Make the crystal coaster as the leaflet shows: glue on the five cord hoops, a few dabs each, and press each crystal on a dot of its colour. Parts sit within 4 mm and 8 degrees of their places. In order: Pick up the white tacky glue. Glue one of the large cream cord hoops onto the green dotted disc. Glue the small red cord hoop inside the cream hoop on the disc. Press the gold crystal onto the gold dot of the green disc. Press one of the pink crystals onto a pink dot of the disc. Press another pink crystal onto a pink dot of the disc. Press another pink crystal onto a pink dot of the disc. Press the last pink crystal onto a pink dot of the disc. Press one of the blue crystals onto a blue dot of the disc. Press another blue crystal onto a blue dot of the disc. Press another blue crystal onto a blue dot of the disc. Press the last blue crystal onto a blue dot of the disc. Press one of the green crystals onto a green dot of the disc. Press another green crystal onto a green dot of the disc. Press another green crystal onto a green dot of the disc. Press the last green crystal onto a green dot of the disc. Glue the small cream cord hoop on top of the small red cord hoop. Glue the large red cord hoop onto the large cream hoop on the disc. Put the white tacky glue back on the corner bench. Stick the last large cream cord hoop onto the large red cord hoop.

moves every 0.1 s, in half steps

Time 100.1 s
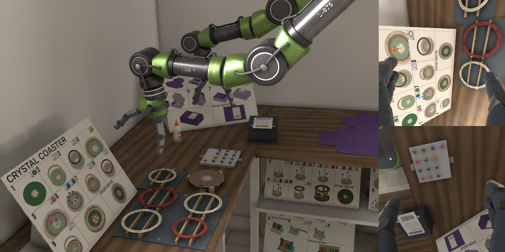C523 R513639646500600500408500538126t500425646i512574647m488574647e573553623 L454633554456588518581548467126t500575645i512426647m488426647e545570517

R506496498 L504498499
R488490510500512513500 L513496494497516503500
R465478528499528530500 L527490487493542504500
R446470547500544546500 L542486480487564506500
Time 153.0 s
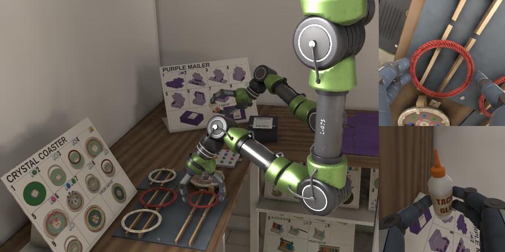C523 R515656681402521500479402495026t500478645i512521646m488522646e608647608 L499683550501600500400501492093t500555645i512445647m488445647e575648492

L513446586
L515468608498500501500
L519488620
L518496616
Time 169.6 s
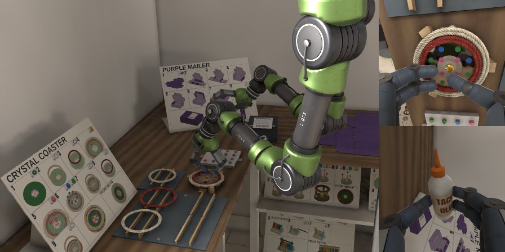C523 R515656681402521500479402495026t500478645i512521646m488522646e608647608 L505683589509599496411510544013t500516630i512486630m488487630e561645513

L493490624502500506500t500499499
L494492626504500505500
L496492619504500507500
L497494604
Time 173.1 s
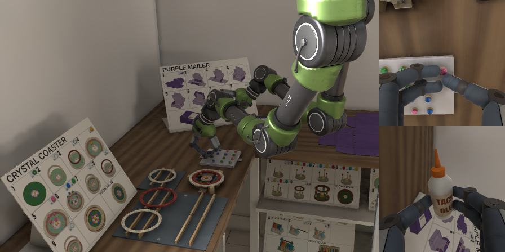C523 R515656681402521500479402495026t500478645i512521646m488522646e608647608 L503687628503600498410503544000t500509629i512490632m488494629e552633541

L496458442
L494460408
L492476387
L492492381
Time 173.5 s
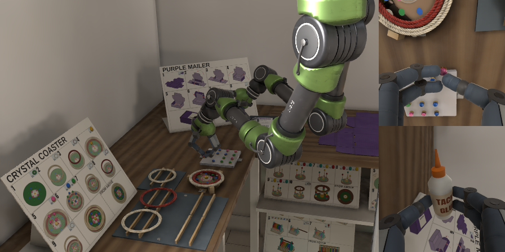C523 R515656681402521500479402495026t500478645i512521646m488522646e609647608 L502682615503600499410503544000t500509629i512490632m488495629e555638532

L492498387
L493498404
L495500418
L495498432
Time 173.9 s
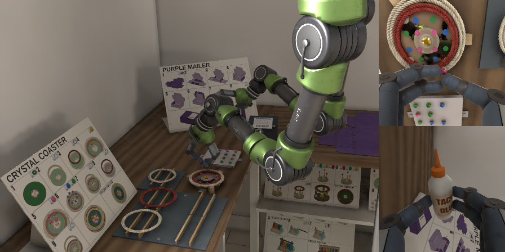C523 R515656681402521500479402495026t500478645i512521646m488522646e608647608 L501681599503600499410503544000t500509629i512490632m488495629e558643519

L496500440
L496502449
L499508456
L498516467
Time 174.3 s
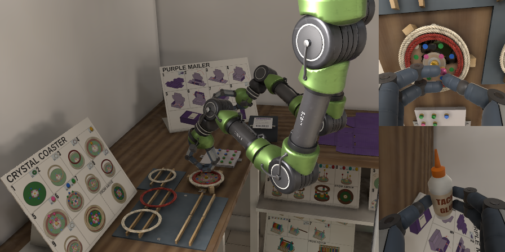C523 R515656681402521500479402495026t500478645i512521646m488522646e608647608 L500682590503600498410503544000t500509629i512490632m488495629e561645513

L499522477
L500522487
L501520496t500498499i500506496
hold
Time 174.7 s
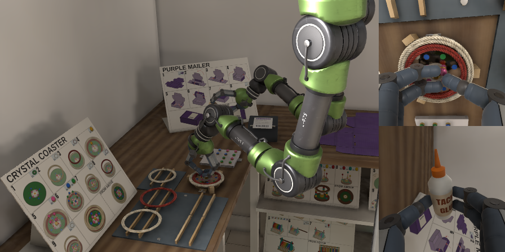C523 R515656681402521500479402495026t500478645i512521646m488522646e608647608 L500685587503600498410503544000t500509629i512490632m488495629e562646510

L501506497
hold
hold
hold
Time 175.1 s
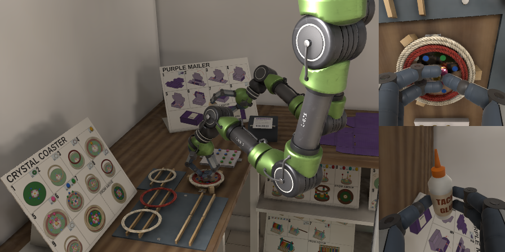C523 R515656681402521500479402495026t500478645i512521646m488522646e608647608 L500686587503600498410503544000t500510630i512491630m488495629e562646510

Lt500498499i500502499
Lt500499500i500500501
Lt500502500i500498500m500498500
L499498498501500497500t500503500i500497500m500497500
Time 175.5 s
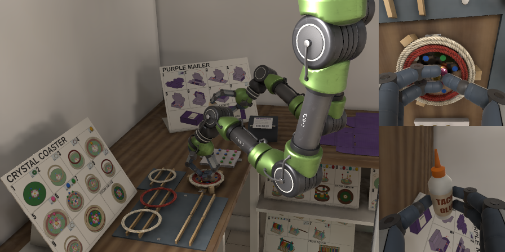C523 R515656681402521500479402495026t500478645i512521646m488522646e608647608 L500686587503600498410503544000t500509630i512490631m488494629e562646510

L499492498498500492500t500506500i500495500m500493501
L499488498494500487500i500497500
L507488487494500487500m500495501
L514494477
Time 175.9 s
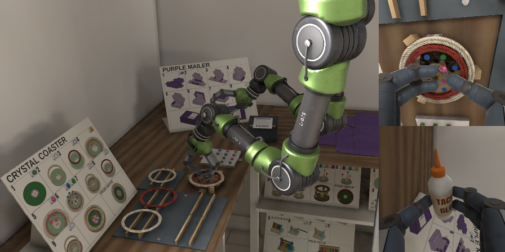C523 R515656681402521500479402495026t500478645i512521646m488522646e608647608 L500685587508600496410509544011t500515630i512486631m488488630e560645512

L516500476m500498500
L510504484m500499500
L505508494t500500499
L501512497
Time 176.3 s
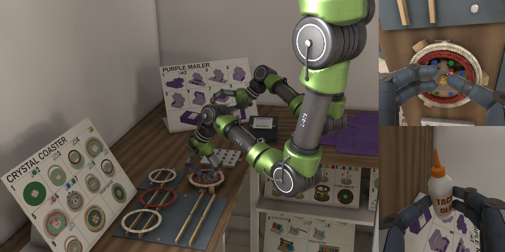C523 R515656681402521500479402495026t500478645i512521646m488522646e608647608 L502686584510599495411511544012t500515630i512486631m488486630e562646510

L502510499
hold
Lt500501502
hold
hold
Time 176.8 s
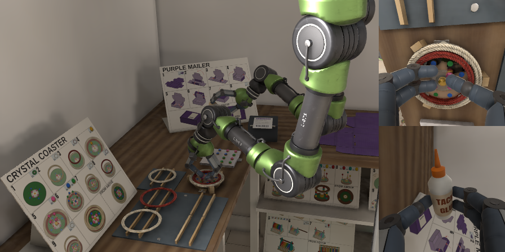C523 R515656681402521500479402495026t500478645i512521646m488522646e608647608 L502686584509599496411510543011t500514628i512486631m488486630e562646510

L503490497
L505476503500500500500t500502503
L524472535501500502500t500502502
L545478570502500506500t500501500
